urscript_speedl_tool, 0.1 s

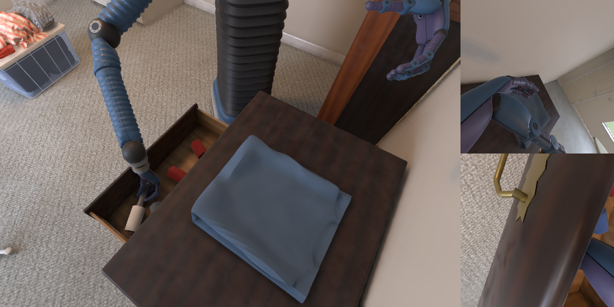R -376 974 380, -45 71 -55, 77 61 16, 20, tips 15 27 145, 22 61 142, 5 64 143, -11 57 138. L 299 271 427, -93 13 -33, -35 -41 84, 116, tips 15 27 139, 23 -111 142, 6 -111 142, -11 -112 137. Camera 1007, 1 85 52, 100 -1 0

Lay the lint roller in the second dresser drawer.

speedl(in_tool([0.000, 0.000, 0.000, 0.00, 0.00, 0.00]), a=5) # right
rq_move(243) # right
set_thumb([-0.009, -0.128, 0.020]) # right
set_index([0.014, 0.075, 0.041]) # right
set_middle([-0.003, 0.049, 0.029]) # right
set_ring([-0.002, 0.013, 0.007]) # right
speedl(in_tool([0.000, 0.000, 0.000, 0.00, 0.00, 0.00]), a=5) # left
rq_move(0) # left
set_thumb([0.000, 0.000, 0.000]) # left
set_index([0.000, 0.000, 0.000]) # left
set_middle([0.000, 0.000, 0.000]) # left
set_ring([0.000, 0.000, 0.000]) # left
